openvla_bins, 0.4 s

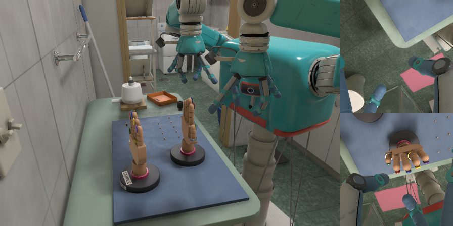R 61 -106 738, 2 91 41, 75 -29 60, 30, tips 0 -22 123, 92 0 112, 0 21 123, -94 0 110. L 175 -16 556, 2 91 41, -43 -36 83, 47, tips 0 30 123, 95 0 110, 0 -30 123, -95 0 110. Base. Camera 526, -1 -91 -41

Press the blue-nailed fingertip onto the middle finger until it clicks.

128 127 128 128 128 128 60 128 128 128 128 128 128 128 128 128 128 128 128 128 128 128 128 128 128 95 128 128 128 128 128 128 128 128 128 128 128 128 128 128 128
